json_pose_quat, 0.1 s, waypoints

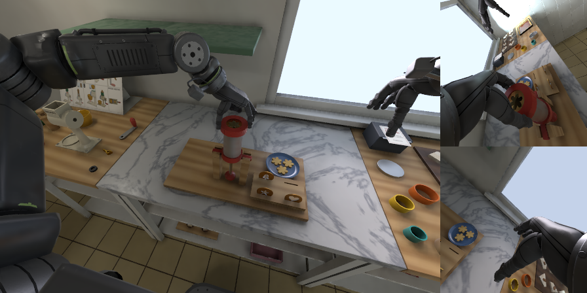R 508 -239 1139, 0 0 -100, 100 0 0, 81, tips 13 -10 103, 18 89 104, 3 90 105, -11 90 102, -24 88 86. L 493 73 1072, 0 0 -100, -35 94 0, 69, tips 16 2 104, 20 -80 106, 4 -79 105, -9 -35 47, -18 -34 43. Base. Head 14 46. Camera 132 20 1359, 68 17 -72, 25 -97 0
{"right": {"position": [0.508, -0.239, 1.139], "rotation": [0.001, -0.708, -0.707, 0.001], "gripper": 0.081, "thumb": [0.013, -0.010, 0.103], "index": [0.018, 0.089, 0.104], "middle": [0.003, 0.090, 0.105], "ring": [-0.011, 0.090, 0.102], "little": [-0.024, 0.088, 0.086]}, "left": {"position": [0.493, 0.073, 1.072], "rotation": [0.001, 0.177, -0.984, 0.001], "gripper": 0.069, "thumb": [0.016, 0.002, 0.104], "index": [0.020, -0.080, 0.106], "middle": [0.004, -0.079, 0.105], "ring": [-0.009, -0.035, 0.047], "little": [-0.018, -0.034, 0.043]}, "base": [0.000, 0.000, 0.000], "head": [0.251, 0.796]}

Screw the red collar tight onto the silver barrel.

{"right": {"position": [0.508, -0.240, 1.139], "rotation": [0.000, -0.708, -0.707, 0.000]}, "left": {"position": [0.492, 0.075, 1.101], "rotation": [0.001, 0.175, -0.985, 0.000], "gripper": 0.074, "thumb": [0.015, 0.004, 0.104], "index": [0.020, -0.083, 0.106], "middle": [0.004, -0.082, 0.105], "little": [-0.017, -0.034, 0.043]}, "head": [0.240, 0.795]}
